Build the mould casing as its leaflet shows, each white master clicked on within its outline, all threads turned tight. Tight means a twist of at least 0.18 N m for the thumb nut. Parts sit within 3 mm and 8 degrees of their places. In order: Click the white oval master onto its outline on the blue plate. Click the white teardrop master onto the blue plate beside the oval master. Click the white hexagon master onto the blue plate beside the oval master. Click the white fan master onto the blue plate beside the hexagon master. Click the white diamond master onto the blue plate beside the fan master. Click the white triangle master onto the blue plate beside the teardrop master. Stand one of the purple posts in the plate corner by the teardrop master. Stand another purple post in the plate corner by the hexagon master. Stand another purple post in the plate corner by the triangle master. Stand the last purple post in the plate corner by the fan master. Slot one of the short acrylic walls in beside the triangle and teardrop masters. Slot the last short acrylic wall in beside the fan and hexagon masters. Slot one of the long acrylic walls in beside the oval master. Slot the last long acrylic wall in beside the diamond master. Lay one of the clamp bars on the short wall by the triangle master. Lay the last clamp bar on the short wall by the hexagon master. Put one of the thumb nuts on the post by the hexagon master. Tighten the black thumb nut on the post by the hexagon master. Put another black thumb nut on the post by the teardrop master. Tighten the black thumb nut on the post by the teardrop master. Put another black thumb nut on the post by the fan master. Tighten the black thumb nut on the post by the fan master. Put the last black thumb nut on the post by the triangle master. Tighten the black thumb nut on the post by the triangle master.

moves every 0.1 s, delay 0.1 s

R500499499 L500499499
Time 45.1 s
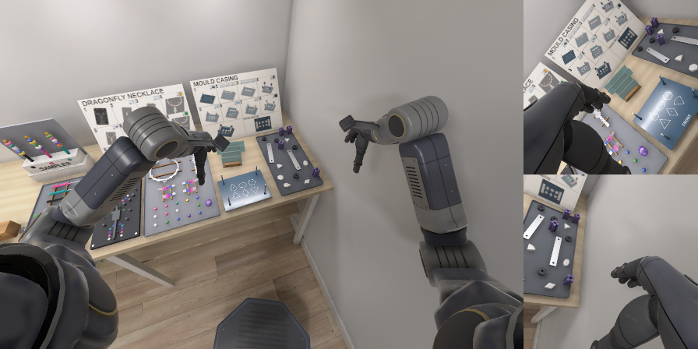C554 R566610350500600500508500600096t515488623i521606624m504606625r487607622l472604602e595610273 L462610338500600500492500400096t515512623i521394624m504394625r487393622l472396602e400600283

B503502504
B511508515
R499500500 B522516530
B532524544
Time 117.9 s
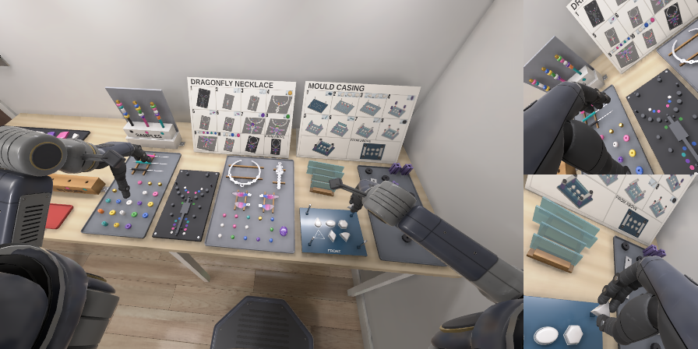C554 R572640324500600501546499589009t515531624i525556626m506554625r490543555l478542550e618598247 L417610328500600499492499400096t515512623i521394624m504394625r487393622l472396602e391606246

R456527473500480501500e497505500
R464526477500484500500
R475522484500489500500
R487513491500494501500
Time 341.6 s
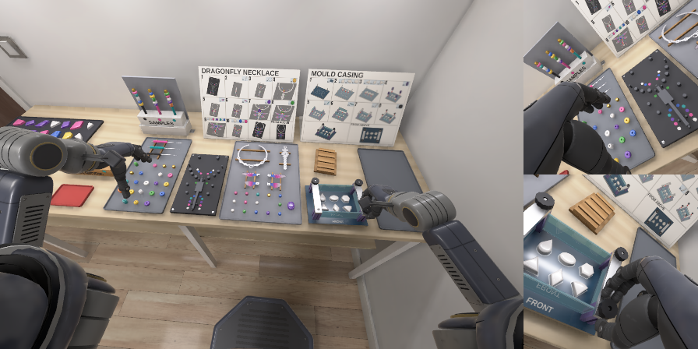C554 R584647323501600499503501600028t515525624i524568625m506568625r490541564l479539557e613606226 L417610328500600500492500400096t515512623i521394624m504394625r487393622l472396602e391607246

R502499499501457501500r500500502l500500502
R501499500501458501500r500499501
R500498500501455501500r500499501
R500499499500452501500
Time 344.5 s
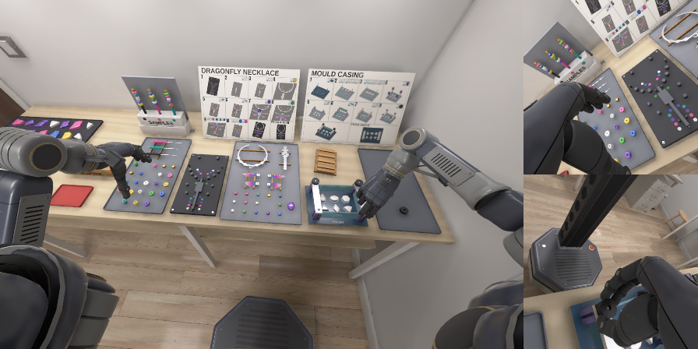C554 R585647323500600500421500438019t515530624i524562625m506564625r490540561l480539555e617582269 L417610328500600499492499400096t515512623i521394624m504394625r487393622l472396602e391607245

R499499499500553500500e512512449
R499499499500553500500r500501498l500501498
R499499499500553500500e504511448
R499499499500552500500
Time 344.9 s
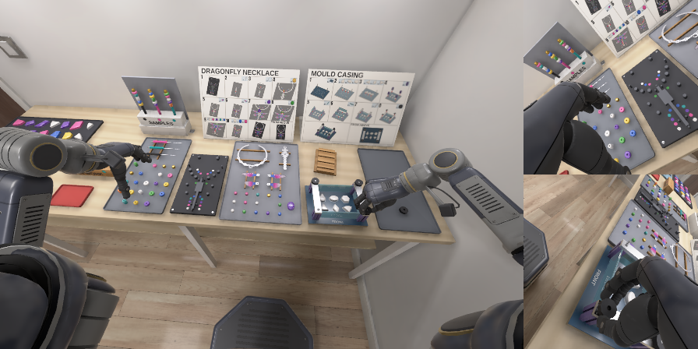C554 R584647323500600499401501515019t515529624i524562625m506564625r491540558l479539553e622589248 L417610328500600499492499400096t515512623i521394624m504394625r487393622l472396602e391607246

R499499499500549500500r499501499l500501499
R499499499500546500500
R499499499500544500500e490516474
R499499499500543500500r500502499l500501500
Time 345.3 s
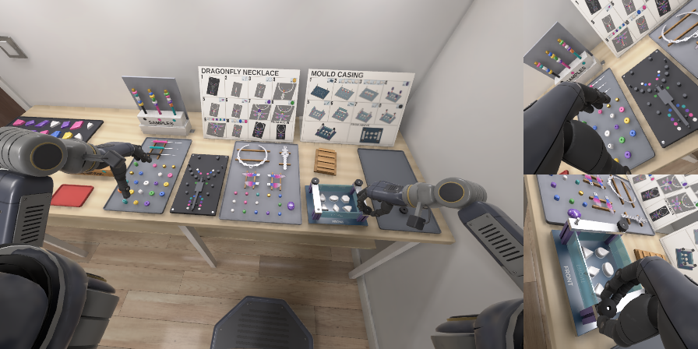C554 R584647323500600499438501578019t514530624i524562625m506564625r490541557l478541551e622592230 L417610328500600499492499400096t515512623i521394624m504394625r487393622l472396602e391607246

R499499500500544500500e481529490
R499499500500545500500
R499499500500548500500
R500499500500551499500
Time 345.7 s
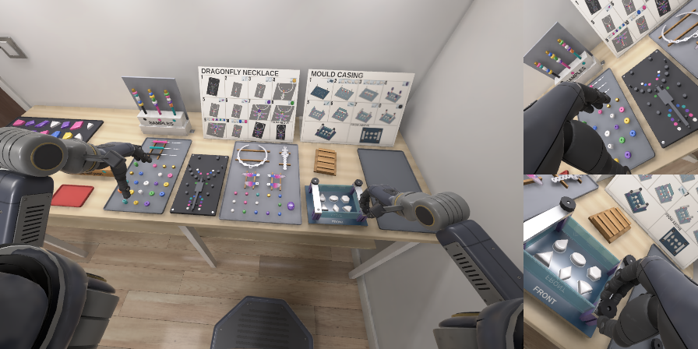C554 R584647323499600499491501600019t514529624i524562625m506564625r490543556l478542551e614605225 L417610328500600499492499400096t515512623i521394624m504394625r487393622l472396602e391607246

R500499500499553499500e467536536
R500499500499554499500t504512497i499496499
R500499499499542499500t502506499i500498500m500497499
R500499499499521499500t500501500i500501500m500501500
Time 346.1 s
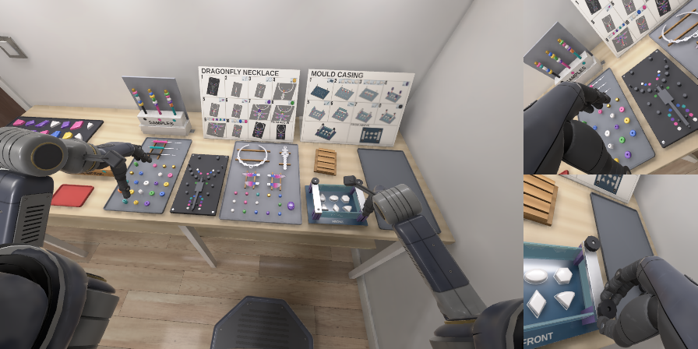C554 R584647324499600501571500571019t514529624i524562625m506563625r490543556l478542551e599620237 L417610328500600499492500400096t515512623i521394624m504394625r487393622l472396602e391607246

Rt500499500i500502500m500502500
R500500498t501498500i500503500m500503500
Rt501498500i500504500
Rm500502500
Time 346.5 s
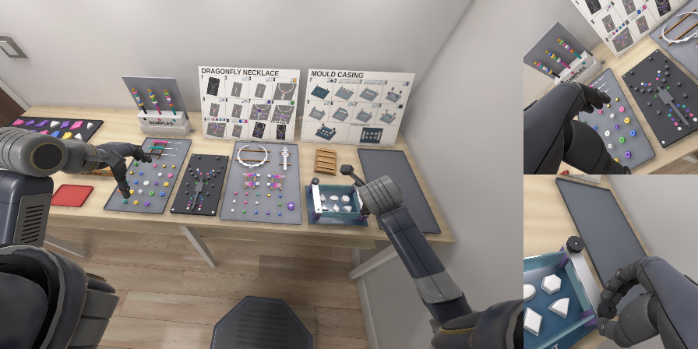C554 R584646324499600501583500556022t513527624i524563625m506566625r490543556l478542551e596622242 L417610328500600499492499400096t515512623i521394624m504394625r487393622l472396602e391607246

Ri500503500r500499504l501498502
Rt501499500m500501500l501497503
Rm500501500r500498507l500498505
R501500498i500501500l500499504
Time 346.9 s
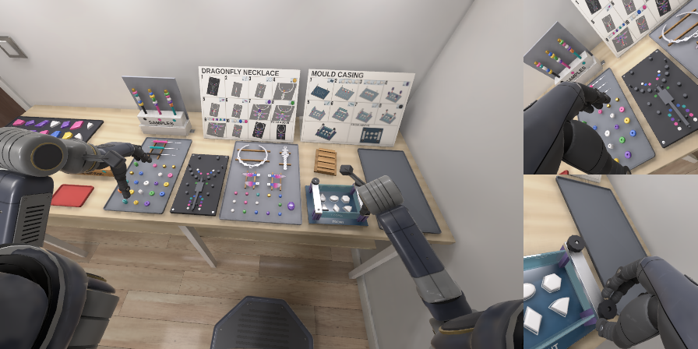C554 R584646324500600500582500557027t514526624i524567625m506568625r490542559l479540553e596622242 L417610328500600499492499400096t515512623i521394624m504394625r487393622l472396602e391607246

Rr500501503
Rr500500502l501500502
R500500499r500500502
Rl500500502
R500500499500496500500l500500502e505497498
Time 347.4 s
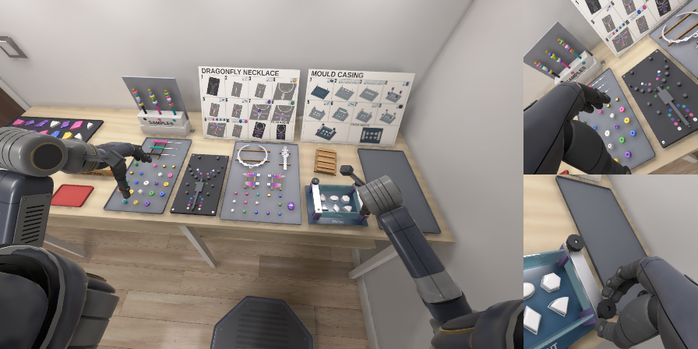C554 R584647324500600500582500557028t515525624i524568625m506569625r490541564l479539558e596622242 L417610328500600499492499400096t515512623i521394624m504394625r487393622l472396602e391607246

R500500499500477500500r500499501e515491481
R500499499500457500500
R501499498500449500500e531472460
R500499497501447501500
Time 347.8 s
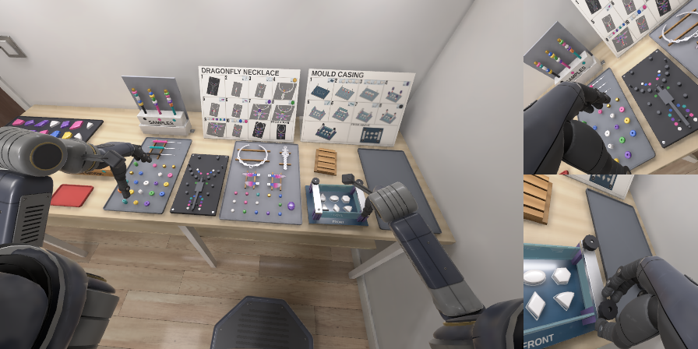C554 R584647324500600499559500581028t515525624i524568625m506569625r490540566l479539559e602618234 L417610328500600499492499400096t515512623i521394624m504394625r487393622l472396602e391607246

R500500498501449501500
R500499498501452501500
R501499499500454501500
R501498500501456501500
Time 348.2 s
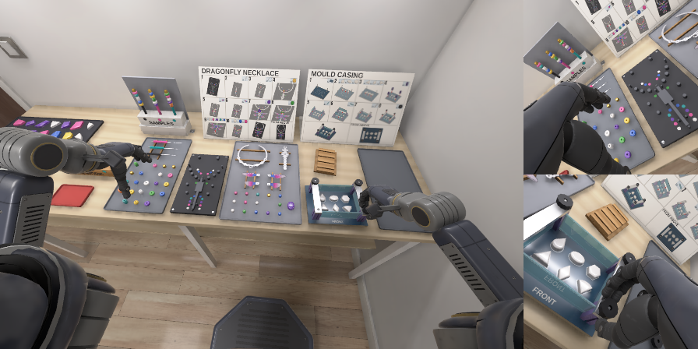C554 R584647323500600499486501599028t515525624i524568625m506569625r490540566l479539559e616601225 L417610328500600500492500400096t515512623i521394624m504394625r487393622l472396602e391607246

R501498500501457501500
R501498499501455501500
R500499499501452501500
R500499500501449501500
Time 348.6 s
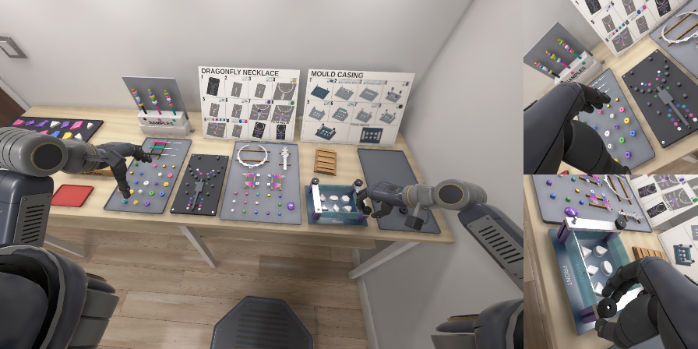C554 R584647323500600499427501569028t515525624i524568625m506569625r490540566l479539559e623591233 L417610328500600499492500400096t515512623i521394624m504394625r487393622l472396602e391607246

R500499500501447500500
R500499499500447500500e496487554
R500500499500447500500
R500500499500446500500e488483553
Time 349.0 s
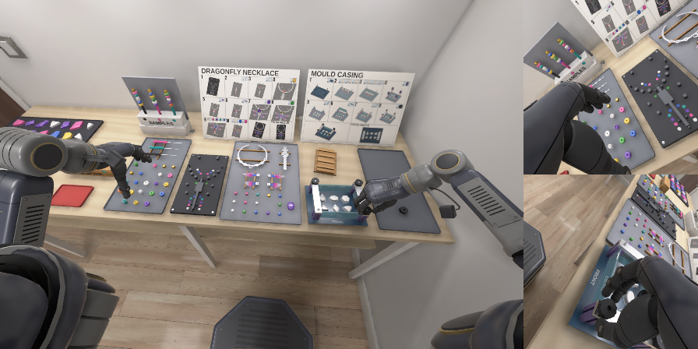C554 R584647323500600500400500497029t515525624i524568625m506569625r490540566l479539559e622588253 L417610328500600499492499400096t515512623i521394624m504394625r487393622l472396602e391607246

R500500499500446499500
R500499500501447499500e482485545
R500500499501451499500
R501500499500469499500
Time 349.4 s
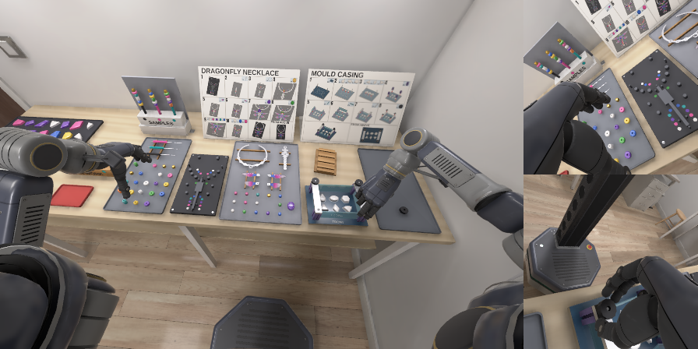C554 R584647323499600500434500425029t515525624i524568625m506569625r490540566l479539559e616581273 L417610328500600499492499400096t515512623i521394624m504394625r487393622l472396602e391607245

hold
hold
R501499499500500500500t500504500i500497500m500496500
R500499499t500505500i500496500m500495500
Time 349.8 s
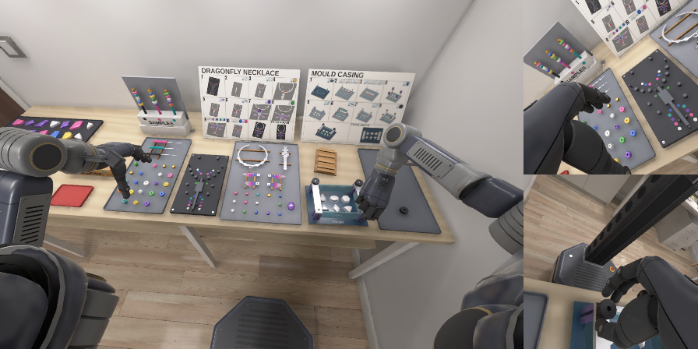C554 R585647323500600500456500410029t515525624i524568625m506569625r490540566l479539559e613580278 L417610328500600499492500400096t515512623i521394624m504394625r487393622l472396602e391607245

Rm500495500
Rt500499500i500496500m500496500
Rt500502499i500501500m500499499
Rt501508498i500499499m500497498r500500499l500500499
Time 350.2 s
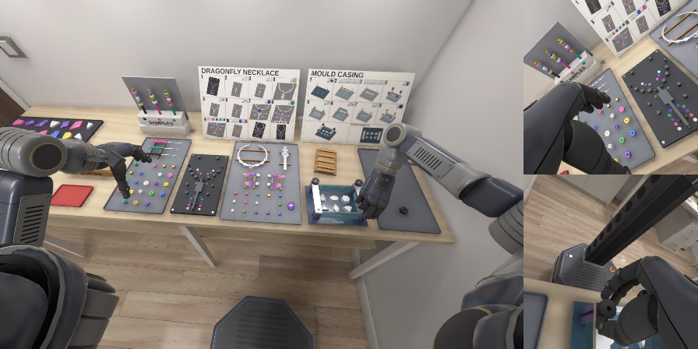C554 R585646323500600500457500410022t515527624i524564625m507564626r490540566l479539559e613580278 L417610328500600499492499400096t515512623i521394624m504394625r487393622l472396602e391607245

Rt501514497i499497499m500495498r500500497l501500497
R500500499t501514497i499495499
R500500498500504500500m499494498r500500497l501501497
R500500498500523500500r500500497l501500497e507503488
R499500498500543500500l500500498
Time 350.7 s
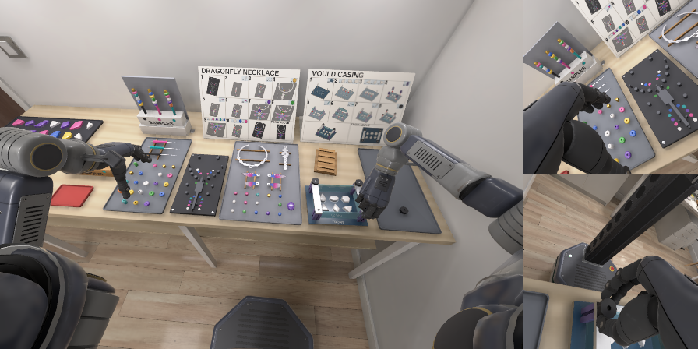C554 R585647323500600500456500410019t515530624i523563625m507564625r490540563l479539557e613580278 L417610328500600499492499400096t515512623i521394624m504394625r487393622l472396602e391607245

R499500498500551500500m500494498r500500497l500500498e517513462
R500499498500553500500r500500497l500500498
R499499498500553500500e514514450
R499500499500553500500r500501498l500501498
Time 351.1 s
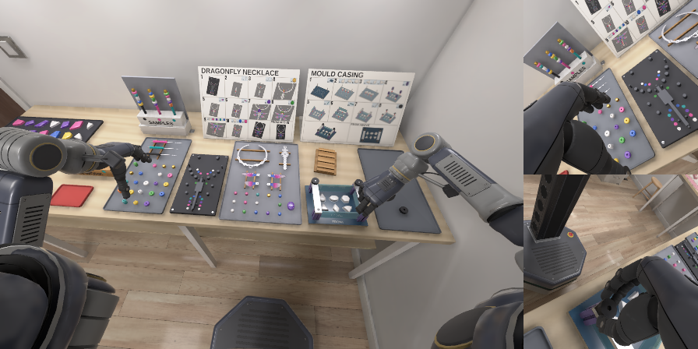C554 R584647323500600500407500463019t515530624i523563625m506564625r490540559l479539554e620585263 L417610328500600500492500400096t515512623i521394624m504394625r487393622l472396602e391607245

R499500499501553500500e505514447
R499499499501553500500
R499499499500551501500r499501499l500501499e500506455
R500500500500548501500
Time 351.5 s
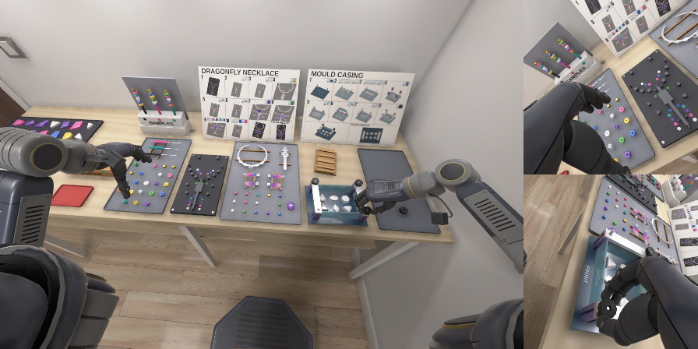C554 R584647323501600500409501542019t515530624i523563625m506564625r491541558l479540552e623591240 L417610328500600499492499400096t515512623i521394624m504394625r487393622l472396602e391607246

R499500499500545500500e492512470
R499500499500543499500r500501499l500501500e487521477
R499500500500543500500
R499500500500544500500
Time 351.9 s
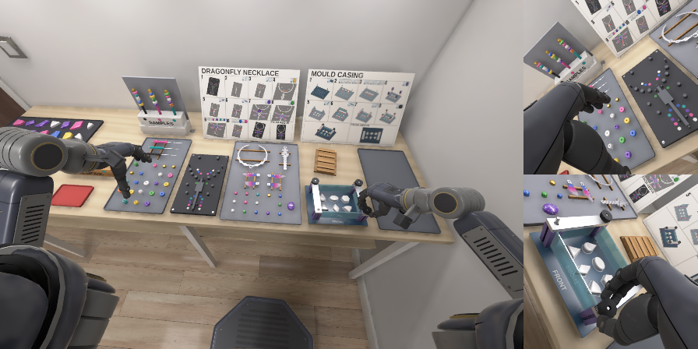C554 R584647323500600499457501590019t515530624i523563625m506564625r490542557l478541551e620596227 L417610328500600499492499400096t515512623i521394624m504394625r487393622l472396602e391607246

R499500500500546500500
R500499500500550500500
R500499500499553499500
R501500501499554499500
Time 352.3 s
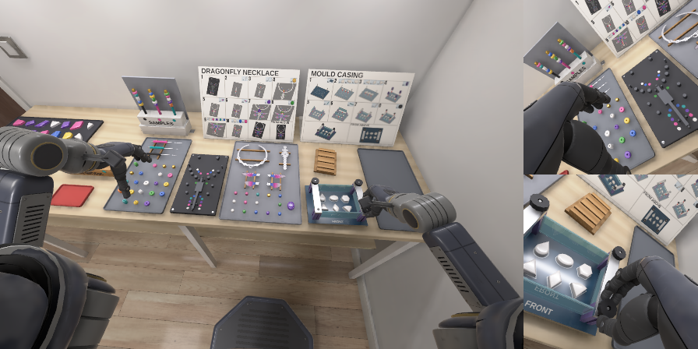C554 R584647324499600500526500597019t515530624i523563625m506564625r490542556l478542551e609611227 L417610328500600499492500400096t515512623i521394624m504394625r487393622l472396602e391607246

R501500500499551499500t501510497m500495498r500501500e470524544
R500500499499533499500t501504499i500499500m500499500
R500500499499513499500t501500500i500501500m500501500r500499500
R501500498t501499500i500503500m500502500r500499500
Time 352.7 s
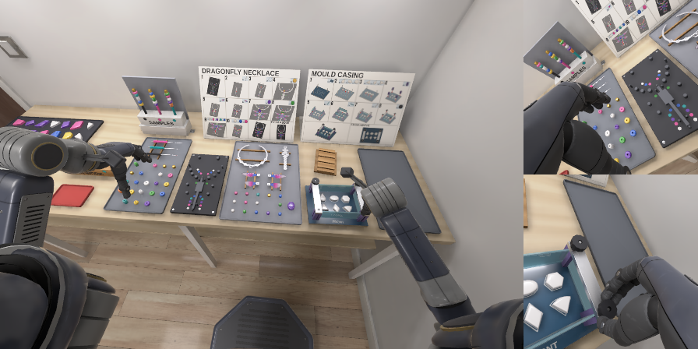C554 R584647324500600501581500559020t514529624i523562625m506564625r490543556l478542551e597622241 L417611328500600499492499400096t515512623i521394624m504394625r487393622l472396602e391607246

Rt501498500i500505500m500503500
Rt501498500m500504500
Rt500498500i500502500m500503500
R500500499499497500500r500499502l500499501
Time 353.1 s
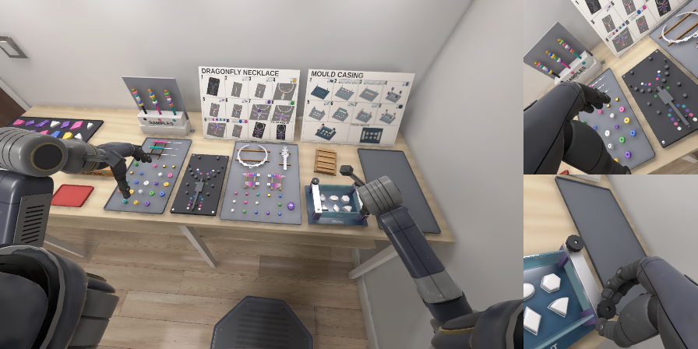C554 R584647324500600500583500556026t514526625i523567625m506567626r490542556l478542551e596622242 L417610328500600500492500400096t515512623i521394624m504394625r487393622l472396602e391607246

R500500499500479500500t500499500r500498503l501498505e511494482
R500500498500459501500i500501501r500499506l500499503
R500499497500449501500l501498504e531473460
R500499497501447500500r500500503l501498503
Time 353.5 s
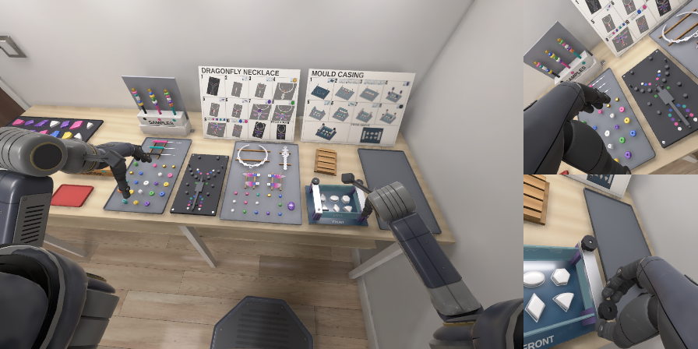C554 R584647324500600499561501579029t514525625i523567625m506569626r490540560l478540555e601619234 L417610328500600499492499400096t515512623i521394624m504394625r487393622l472396602e391607245

R500500498501449500500r500500502
R500500499500451501500r500500502l500500502
R501499499500454501500r500500502
R501498499501457501500r500500502l500500501
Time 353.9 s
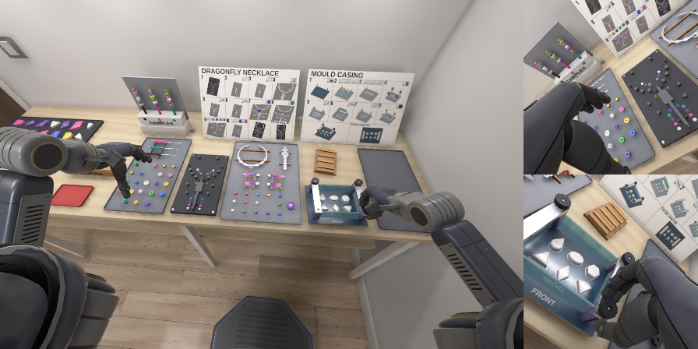C554 R584647323501600499497501600029t514525625i523568626m506569626r490540563l479538557e616602226 L417610328500600500492500400096t515512623i521394624m504394625r487393622l472396602e391607246

R501499499501457501500l500500501
R501499499501454501500l500500501
R500499499501452501500
R500499500500450501500
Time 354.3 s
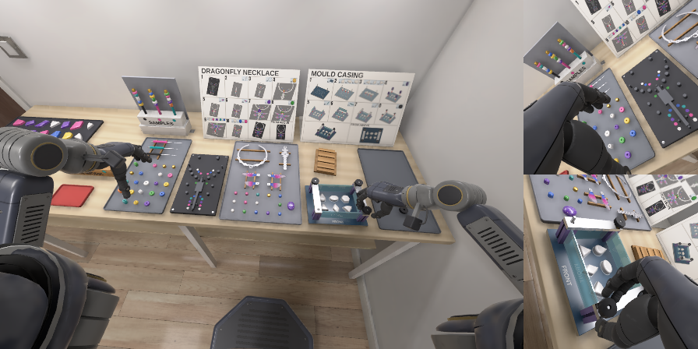C554 R585647323501600499429501570029t514525625i523568626m506569626r490540566l479539559e623591232 L417610328500600500492500400096t515512623i521394624m504394625r487393622l472396602e391607246

R500499500500448501500
R500499499500446500500e497487553
R500499499501446500500
R500499499500447500500e488484553
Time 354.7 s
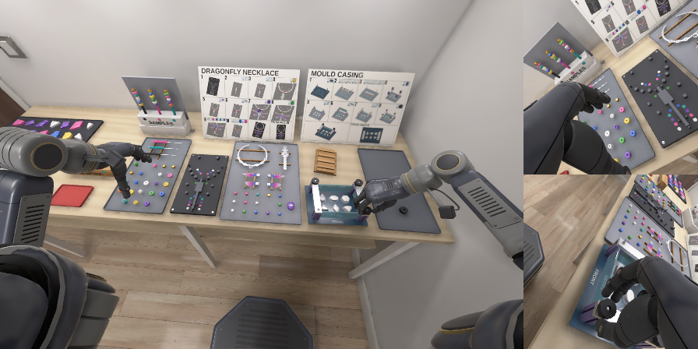C554 R584647323500600500400500499029t514525625i523568626m506569626r490540566l478539559e622588252 L417610328500600499492499400096t515512623i521394624m504394625r487393622l472396602e391607246

R500500499500447499500
R500500499500447499500e482483546
R501500499500449500500
R501500499500467500500
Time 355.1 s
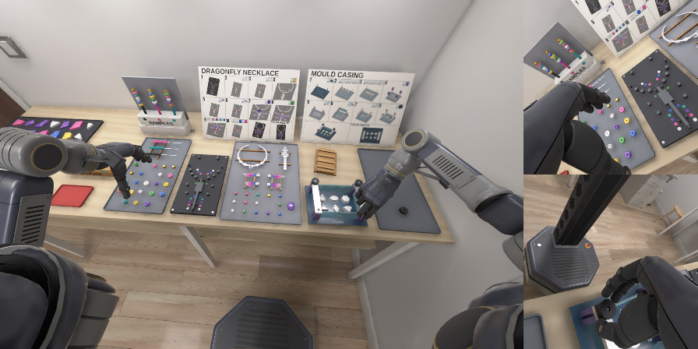C554 R584647323499600500432500427029t514525625i523568626m506569626r490540566l478539559e616582273 L417611328500600499492499400096t515512623i521394624m504394625r487393622l472396602e391607245

R500500499500488499500
hold
Rt501505500i500495500m500496500
R501500499500500500500t501506500i500494500m500494500
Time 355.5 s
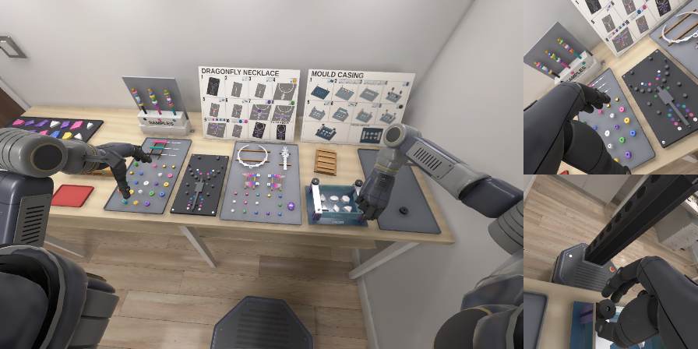C554 R585647323500600500456500410029t514525625i523568626m506569626r490540566l478539559e613580278 L417611328500600499492499400096t515512623i521394624m504394625r487393622l472396602e391607245

Rt500506500i500494500
Rt500503499i500498499m500499499
Rt501507498i500497499m500498499r500500499l501501499
Rt501512497i499495498m500496498r500500497l501500497
R499499499500503500500t501513496i499494498m500495498
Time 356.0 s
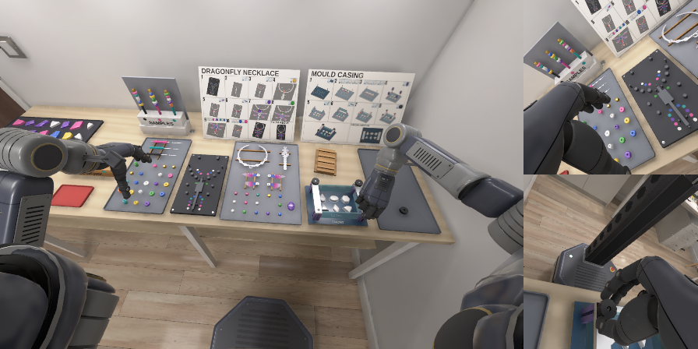C554 R585647323500600500456500410021t515528625i524563626m506565625r490540566l479539559e613580278 L417611328500600499492499400096t515512623i521394624m504394625r487393622l472396602e391607245

R499499498500520500500t501514496i499493498m500493497r500500497l501500497e507503489
R499499498500541500500t501511497i499494499m500494498r500500497l501500497
R499499498500551500500t501510498i499495499m499495499e517513462
R499499498501553500500t501509498i499496499r500500497l500500498
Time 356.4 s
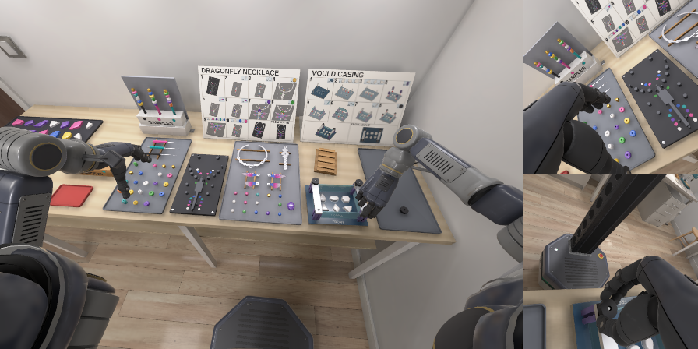C554 R585647323500600500438500421019t515530624i524562625m507564625r490540562l479539556e616582272 L417610328500600499492499400096t515512623i521394624m504394625r487393622l472396602e391607245

R499499499500553500500r500500497l500500498e513515451
R499499500500553501500l500501498
R499499500500553500500e506512448
R500499500500553500500r499501499l500501499
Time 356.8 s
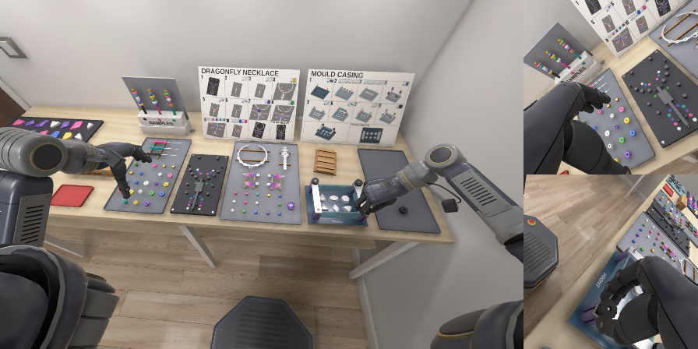C554 R584647323500600500400500501019t515529625i523562626m506564626r491540558l479539553e622589252 L417610328500600500492500400096t515512623i521394624m504394625r487393622l472396602e391607246

R500499500500551500500e500506455
R500499500500548500500
R500500500500546500500t501511497i499495498m500495498r500501499l500501499e493512469
R500499500500544500500t501512496i499494498m500494497e487521476
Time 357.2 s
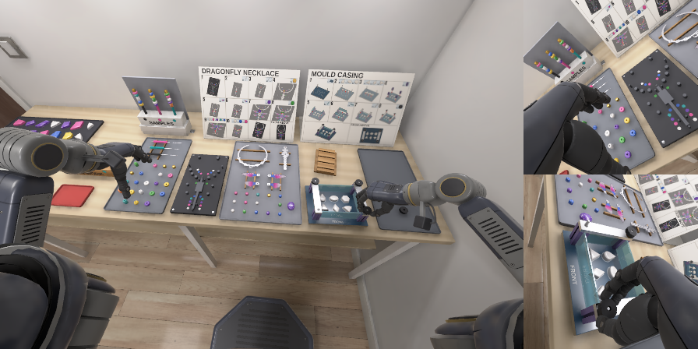C554 R584647323500600499429501570019t515529624i523562626m506564626r490540557l479540552e623592232 L417611328500600499492499400096t515512623i521394624m504394625r487393622l472396602e391607246

R500499500500543500500t501514496r500501499
R500499500500544500500t501513496r500502499l500501500
R500499500500546500500
R501499500500549499500
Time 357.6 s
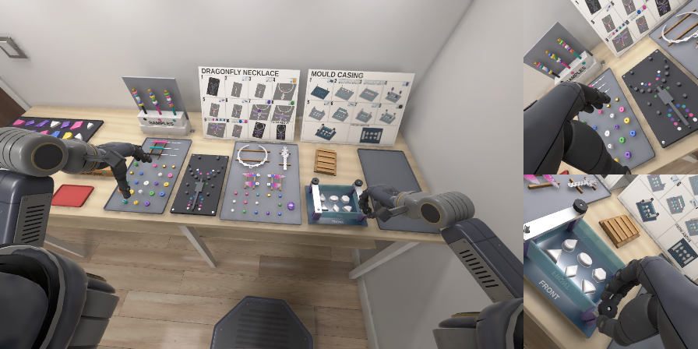C554 R584647323499600499487501599019t515530624i523562625m506564625r490542556l478541551e616602225 L417610328500600499492499400096t515512623i521394624m504394625r487393622l472396602e391607246

R501499500500552499500
R501499500500554499500
R502499500499553499500t501511497e470526545
R501499499499536499500t500505499i500498499m500498499
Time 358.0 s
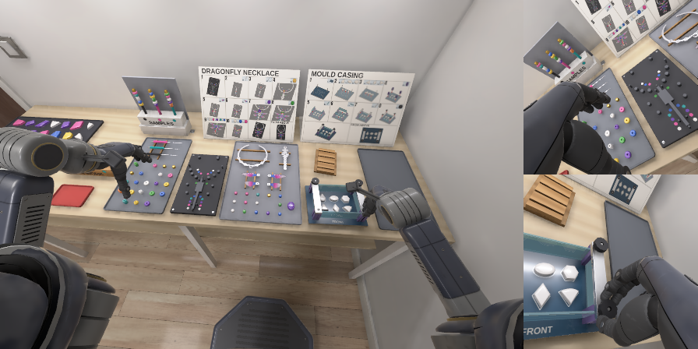C554 R584647324499600501560500580019t515530624i523562625m506564625r490543556l478542551e601619234 L417610328500600499492499400096t515512623i521394624m504394625r487393622l472396602e391607246

R501499498499514499500t500499500i500501500m500501500
Rt501498500i500503500m500502500
Rt501497500i500504500m500503500
Ri500503500m500503500
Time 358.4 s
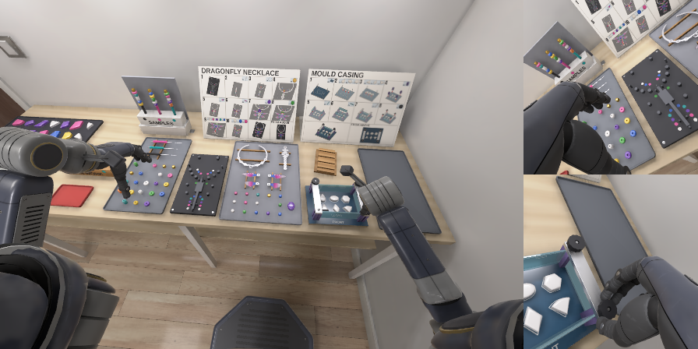C554 R584647323499600501582500557021t514528624i524563625m506565625r490543556l478542551e596622241 L417610328500600499492499400096t515512623i521394624m504394625r487393622l472396602e391607245

Rt500498500m500502500
Rt500499500i500503500r500498502l500499501
Rr500497504l501498505
R500500499500497500500r500498506l500499503
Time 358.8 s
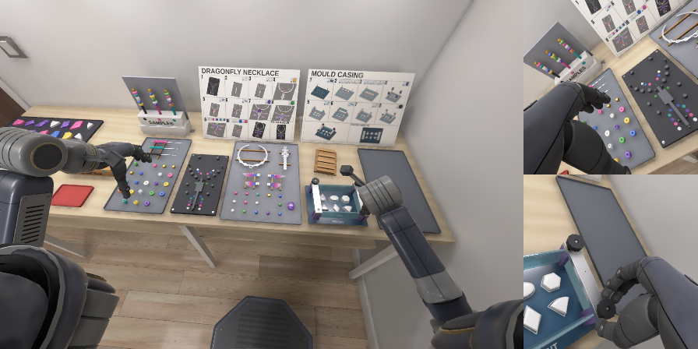C554 R584647324500600500582500557027t515525624i524567625m506568625r490542556l478542551e596622242 L417610328500600499492499400096t515512623i521394624m504394625r487393622l472396602e391607246

R500500499500490500500l501498505
R500499500500479500500r500500502l500499504
R500499500500464500500r500500502e521484471
R500499499500453500500r500500502l500500502
